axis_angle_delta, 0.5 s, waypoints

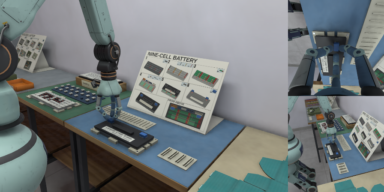R 352 -5 57, -1 -5 -100, 91 -42 1, 18, tips 0 -17 147, 15 8 147, -15 9 147. Base. Camera -168 -658 442, 69 63 -34, 68 -73 2

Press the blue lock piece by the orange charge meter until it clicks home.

position: 0.0 0.3 0.0; rotation: 0.10 -0.03 0.99 24.5; gripper: 0.0; thumb: 0.0 1.0 0.0; index: -1.0 -0.5 0.0; middle: 0.9 -0.5 0.0
